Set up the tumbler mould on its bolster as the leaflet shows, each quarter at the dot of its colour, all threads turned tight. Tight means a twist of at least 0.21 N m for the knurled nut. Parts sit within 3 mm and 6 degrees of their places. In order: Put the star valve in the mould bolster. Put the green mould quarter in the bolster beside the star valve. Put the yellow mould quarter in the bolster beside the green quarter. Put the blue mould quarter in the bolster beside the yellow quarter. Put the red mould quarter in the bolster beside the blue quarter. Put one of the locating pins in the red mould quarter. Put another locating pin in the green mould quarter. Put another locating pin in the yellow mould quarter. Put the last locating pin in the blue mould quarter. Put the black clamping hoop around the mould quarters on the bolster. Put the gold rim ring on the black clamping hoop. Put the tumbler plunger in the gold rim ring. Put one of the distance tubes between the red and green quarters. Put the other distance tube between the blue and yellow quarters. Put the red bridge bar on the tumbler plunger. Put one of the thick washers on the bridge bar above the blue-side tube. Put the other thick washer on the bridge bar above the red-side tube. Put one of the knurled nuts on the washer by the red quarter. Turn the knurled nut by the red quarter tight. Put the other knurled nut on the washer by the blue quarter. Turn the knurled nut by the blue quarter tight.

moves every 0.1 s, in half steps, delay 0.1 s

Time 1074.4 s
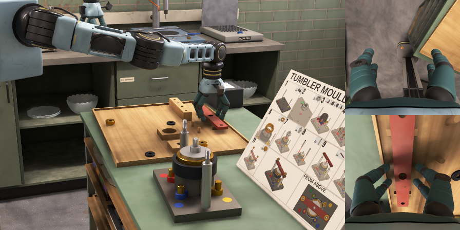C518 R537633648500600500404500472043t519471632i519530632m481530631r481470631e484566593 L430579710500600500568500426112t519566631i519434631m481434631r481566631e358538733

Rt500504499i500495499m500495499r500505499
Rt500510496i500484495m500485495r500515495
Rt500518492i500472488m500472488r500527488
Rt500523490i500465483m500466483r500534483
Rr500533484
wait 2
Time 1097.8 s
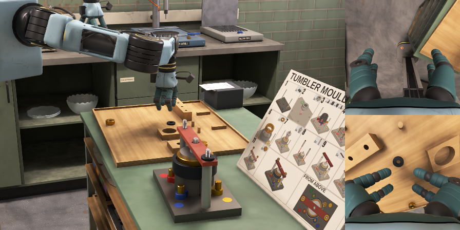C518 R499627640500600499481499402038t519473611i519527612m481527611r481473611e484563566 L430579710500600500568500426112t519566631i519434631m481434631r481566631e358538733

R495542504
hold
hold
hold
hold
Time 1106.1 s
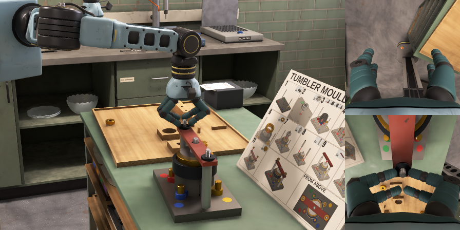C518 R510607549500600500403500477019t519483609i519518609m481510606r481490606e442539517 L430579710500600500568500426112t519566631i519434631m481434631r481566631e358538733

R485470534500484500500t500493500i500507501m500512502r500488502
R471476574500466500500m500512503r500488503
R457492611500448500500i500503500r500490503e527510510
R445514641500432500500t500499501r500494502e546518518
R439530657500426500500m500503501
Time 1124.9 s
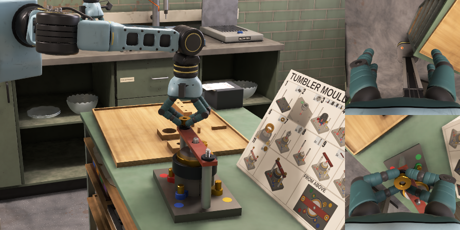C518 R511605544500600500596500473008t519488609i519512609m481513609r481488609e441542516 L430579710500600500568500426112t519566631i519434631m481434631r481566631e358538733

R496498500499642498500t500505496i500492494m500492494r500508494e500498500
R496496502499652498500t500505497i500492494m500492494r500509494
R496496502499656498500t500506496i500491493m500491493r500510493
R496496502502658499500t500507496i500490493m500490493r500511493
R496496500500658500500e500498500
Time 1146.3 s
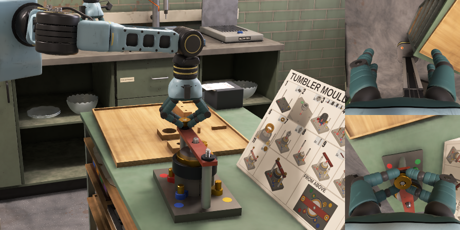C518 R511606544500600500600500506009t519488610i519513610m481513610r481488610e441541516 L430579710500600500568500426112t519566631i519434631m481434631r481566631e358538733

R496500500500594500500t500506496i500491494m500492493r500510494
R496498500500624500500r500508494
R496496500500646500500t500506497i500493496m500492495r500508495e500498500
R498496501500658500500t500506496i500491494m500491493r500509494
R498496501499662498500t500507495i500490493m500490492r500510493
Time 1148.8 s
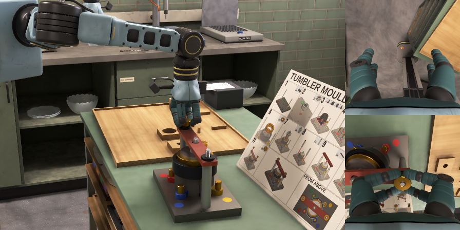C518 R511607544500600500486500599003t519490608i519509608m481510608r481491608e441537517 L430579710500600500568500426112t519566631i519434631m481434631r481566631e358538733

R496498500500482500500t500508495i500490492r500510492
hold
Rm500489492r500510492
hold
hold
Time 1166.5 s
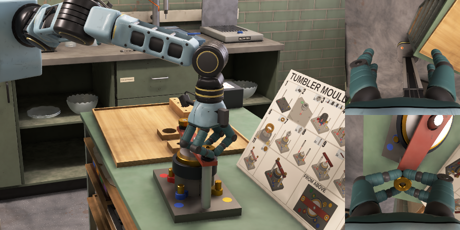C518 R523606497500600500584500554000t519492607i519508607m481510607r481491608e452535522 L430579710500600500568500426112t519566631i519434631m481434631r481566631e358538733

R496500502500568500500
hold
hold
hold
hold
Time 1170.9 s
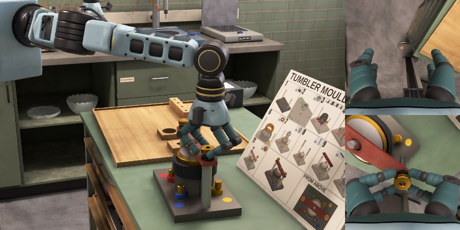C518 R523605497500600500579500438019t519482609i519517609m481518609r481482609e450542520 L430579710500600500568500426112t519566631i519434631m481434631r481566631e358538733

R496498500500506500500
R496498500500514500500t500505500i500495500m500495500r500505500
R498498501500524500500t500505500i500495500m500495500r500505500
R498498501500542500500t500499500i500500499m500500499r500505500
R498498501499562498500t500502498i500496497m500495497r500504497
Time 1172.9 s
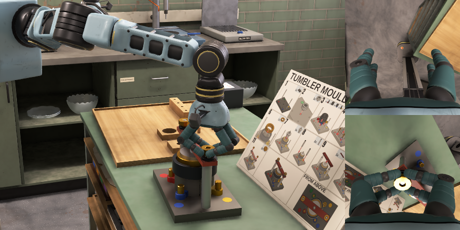C518 R523606497500600500414500551004t519490607i519510608m481510608r481490608e451538521 L430579710500600500568500426112t519566631i519434631m481434631r481566631e358538733

R496496502500664500500
R496496502500664500500
R496496502500664500500
R498496501500664500500e507496506
R498496501500664500500
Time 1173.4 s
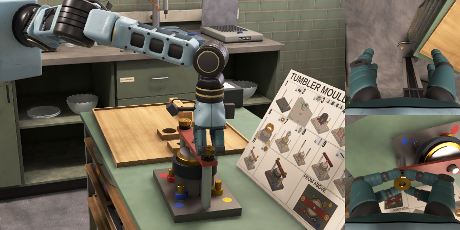C518 R523606497500600500507500600004t519490607i519510608m481510608r481490608e451536522 L430579710500600500568500426112t519566631i519434631m481434631r481566631e358538733

R498496501500664500500
R496496500500664500500
R496496500500664500500
R496496500500654500500e504494505
R496496502500614500500
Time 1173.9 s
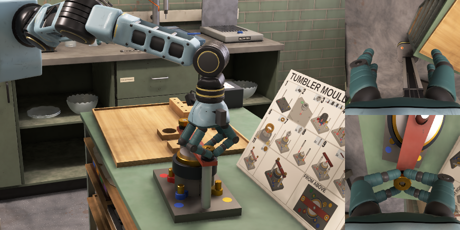C518 R523606497500600500592500538004t519490607i519510608m481510608r481490608e452534523 L430579710500600500568500426112t519566631i519434631m481434631r481566631e358538733

hold
hold
R496494502500510500500t500504497i500493494m500493495r500507494
Rt500503499i500495496m500495497r500505496
hold
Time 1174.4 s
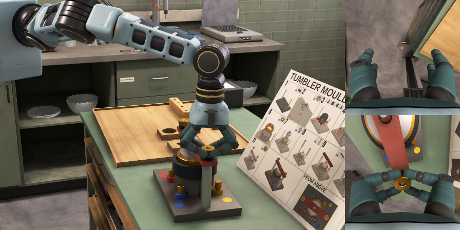C518 R523606497499600500600501500004t519490607i519510608m481510608r481490608e452534523 L430579710500600500568500426112t519566631i519434631m481434631r481566631e358538733

Rt500503498
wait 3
R496494502
hold
hold
R496494502499498498500t500502499i500497498m500497498r500503498
R496494502499494498500t500501500i500500499m500501500r500500499
R496494502499476498500t500498500i500502500m500502500r500498500
R496494502500452500500t500496500i500504500m500504500r500496500
R496494500500414500500t500495499i500504499m500505499r500496499
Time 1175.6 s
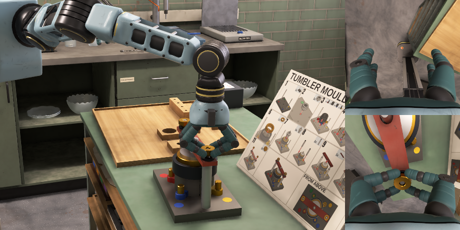C518 R523605497500600500600500503007t519489608i519512608m481512609r481488609e452534523 L430579710500600500568500426112t519566631i519434631m481434631r481566631e358538733

R496496500500382500500
R496498500500360500500t500497500r500498499
R496498500500350500500t500499500i500501500m500501500e497516495
R497498499500344500500i500501500
R497498499500344500500t500500501i500502501m500501501r500499501
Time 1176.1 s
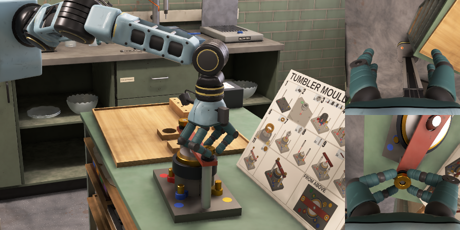C518 R523605497500600500571500570016t519483608i519515608m481516608r481484608e452535522 L430579710500600500568500426112t519566631i519434631m481434631r481566631e358538733

R497500499500344500500
R496498502500344500500t500499501
R496498502500342500500i500501501
R496498502499342498500e497512495
R497498499499342498500
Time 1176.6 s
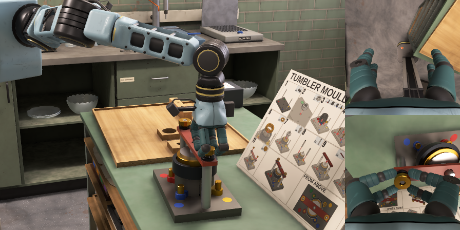C518 R523605497500600500473499596018t519483609i519517608m481517609r481483609e451537522 L430579710500600500568500426112t519566631i519434631m481434631r481566631e358538733

R497498499499344498500
R497498499500344500500
R496498502500344500500
R496498502500344500500e499512498
R496498502499344498500
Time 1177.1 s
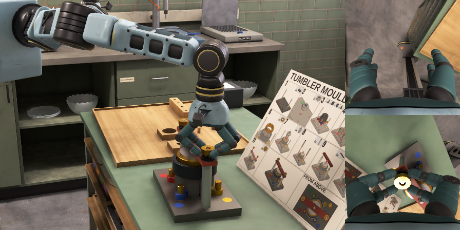C518 R523605497500600500403500524019t519482609i519517609m481517609r481483609e451538521 L430579710500600500568500426112t519566631i519434631m481434631r481566631e358538733

R497498499499344498500
R497498499500342500500
R497498499500342500500
R496498502500342500500e499512498
R496498502500344500500
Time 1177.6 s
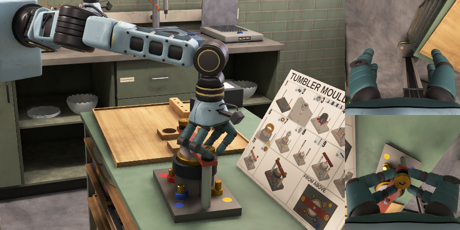C518 R523605497500600500432500427019t519482609i519517609m481517609r481483609e450540521 L430579710500600500568500426112t519566631i519434631m481434631r481566631e358538733

R496498500500344500500
R497498499500344500500
R497498499500344500500
R497498499500344500500
R496498500500350500500e499508498
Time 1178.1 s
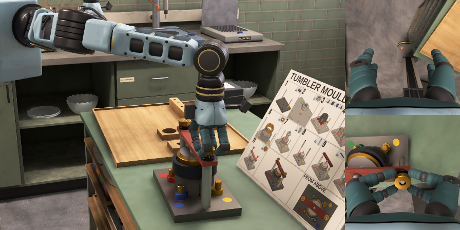C518 R523605497500600500531500405019t519482609i519517609m481517609r481483609e450541520 L430579710500600500568500426112t519566631i519434631m481434631r481566631e358538733

R496498500500390500500
R496498502502436499500
hold
hold
R497498499500498500500
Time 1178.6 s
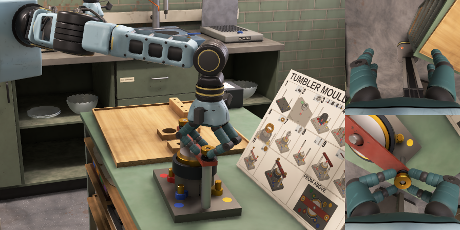C518 R523605497500600500584500446019t519482609i519517609m481517609r481483609e450542520 L430579710500600500568500426112t519566631i519434631m481434631r481566631e358538733

hold
hold
R496498502500502500500t500505500i500495500m500495500r500505500
R496498502500506500500
R496498502500514500500t500505500i500495500r500505500
R497498499500524500500t500505500i500495500m500500501r500505500
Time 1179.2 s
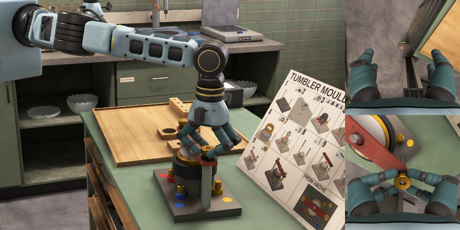C518 R523605497500600500584500446013t519486609i519515609m481514609r481486609e450542520 L430579710500600500568500426112t519566631i519434631m481434631r481566631e358538733

R497498499500540500500t500501499i500498498m500498498r500502498
R497498499499560498500t500504497i500494495m500493495r500506495
R497498499499592498500t500504495i500492493m500490493r500508493
R496498500500620500500i500493495m500492495r500507495
R496496502500640500500t500504497r500507495e503502501
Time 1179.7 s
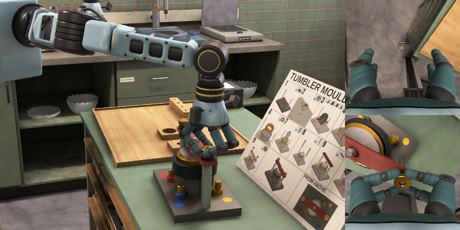C518 R523605497500600500564500423006t519489608i519511608m481511607r481489608e450542520 L430579710500600500568500426112t519566631i519434631m481434631r481566631e358538733

R496496502500648500500i500493496m500494496r500508495
R496496502500652500500t500505497i500492495m500492495r500509494
R496496502500654500500i500492493m500492494r500509493
R496496502500654500500
R496494502499654498500i500492494
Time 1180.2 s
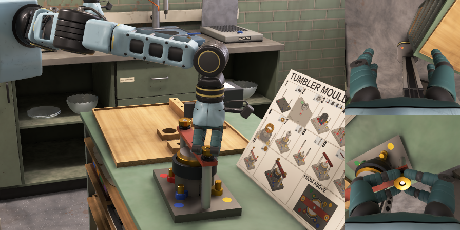C518 R523606497500600500472500404004t519490607i519510607m481510607r481490607e450541520 L430579710500600500568500426112t519566631i519434631m481434631r481566631e358538733

R496494500499654498500
R496494502500654500500e505498502
R496494502500654500500m500492495
R496496502500654500500
R496496502500654500500
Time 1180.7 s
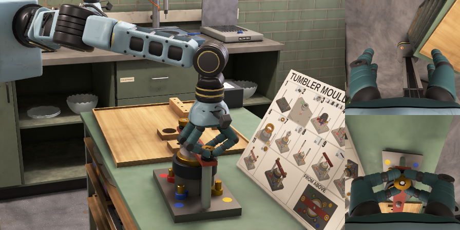C518 R523606497500600500403500476004t519490607i519510607m481510607r481490607e450539520 L430579710500600500568500426112t519566631i519434631m481434631r481566631e358538733

R496496502500654500500
R497494499500654500500e506498504
R497494499500654500500
R496496500500656500500
R496496500500656500500
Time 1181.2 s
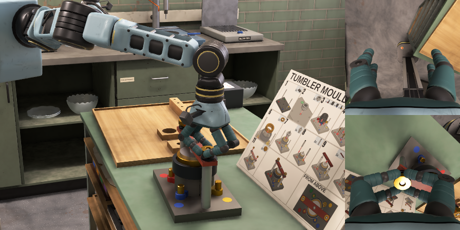C518 R523606497500600500430500571004t519490607i519510607m481510607r481490607e451538521 L430579710500600500568500426112t519566631i519434631m481434631r481566631e358538733

R496496500500654500500
R496494502500654500500e508496503
R496494502500654500500
R496496502500654500500
R496496500500654500500
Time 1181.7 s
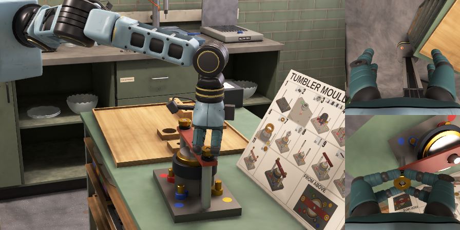C518 R523606497500600500516500599004t519490607i519510607m481510607r481490607e451536522 L430579710500600500568500426112t519566631i519434631m481434631r481566631e358538733

R496496500500654500500
R496496500500654500500e507496506
R496494500500646500500
R496494500500608500500
R496494500500564500500
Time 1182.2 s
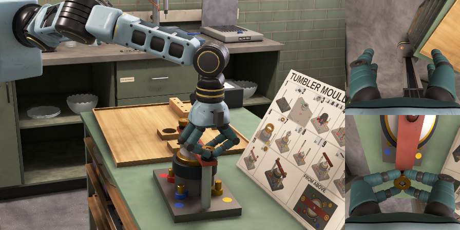C518 R523606497500600500596500526004t519490607i519510607m481510607r481490607e452534523 L430579710500600500568500426112t519566631i519434631m481434631r481566631e358538733

hold
hold
hold
hold
R496494502500498500500t500503498i500494495m500494496r500507495
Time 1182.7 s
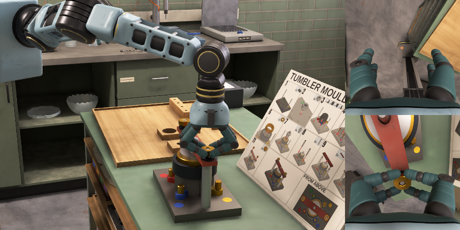C518 R523606497499600500600501499004t519490607i519510607m481510607r481490607e452534523 L430579710500600500568500426112t519566631i519434631m481434631r481566631e358538733

R496494502500492500500t500501499i500498498m500498498r500502498
R496496502500474500500t500499500i500501500m500501500r500499500
R496496502502452499500t500497500i500503500m500503500r500497500
R496496502502416499500t500495500i500504500m500505500r500496500
R496496502500382500500
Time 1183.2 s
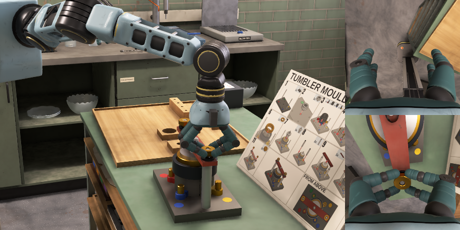C518 R523606497499600500599501514009t519487608i519512608m481512608r481487608e452534523 L430579710500600500568500426112t519566631i519434631m481434631r481566631e358538733

R496498502500360500500i500502499r500498499
R498498501499348498500i500501499r500499499e499514494
R498498501500344500500
R498498501500344500500t500501500
R496498500500344500500t500501500i500501500
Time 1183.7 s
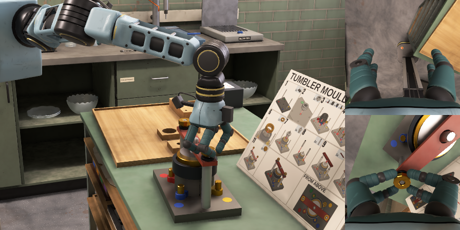C518 R523605497500600500546500589015t519484608i519515607m481516608r481484607e452536522 L430579710500600500568500426112t519566631i519434631m481434631r481566631e358538733

R496498500500344500500t500500501i500501501r500499501
R496498500500344500500m500501501e496514495
R496498502500342500500t500499501i500501501
R498498501500342500500t500499500i500501501r500499501
R497498499500344500500i500501501m500501501
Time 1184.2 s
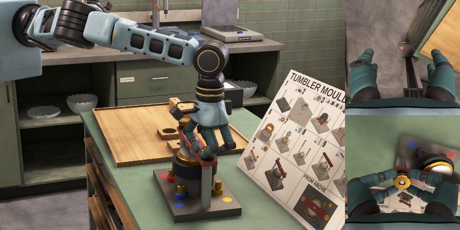C518 R523605497500600500445500584016t519484609i519516608m481516608r481484608e451538521 L430579710500600500568500426112t519566631i519434631m481434631r481566631e358538733

R496498500500344500500
R496498500500344500500t500499500
R496498500499344498500i500501500m500501500e497512495
R497498499499344498500r500499500
R497498499500342500500
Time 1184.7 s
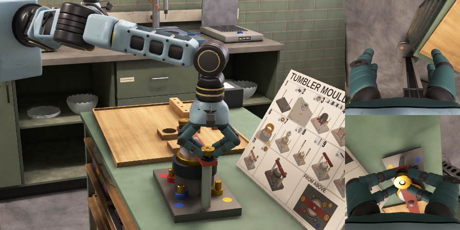C518 R523605497500600500400500504018t519483608i519517609m481517609r481483609e451539521 L430579710500600500568500426112t519566631i519434631m481434631r481566631e358538733

R497498499500342500500
R496498502500342500500
R496498502500344500500
R496498502500344500500e499510498
R496498500500344500500
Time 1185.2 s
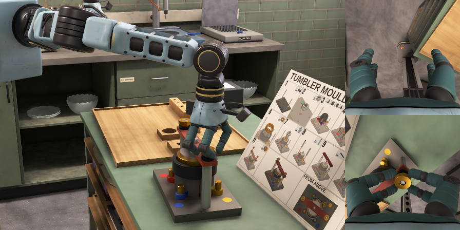C518 R523605497500600500458500409019t519482608i519518609m481518609r481482609e450540520 L430579710500600500568500426112t519566631i519434631m481434631r481566631e358538733

R497498499500344500500
R497498499500344500500
R497498499500344500500
R496498502500350500500e504510498
R496498502500390500500
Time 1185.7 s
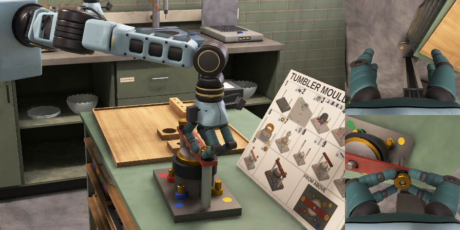C518 R523605497500600500558500418019t519482608i519518609m481518609r481482609e450541520 L430579710500600500568500426112t519566631i519434631m481434631r481566631e358538733

R496498502500436500500
hold
R497498499
hold
hold
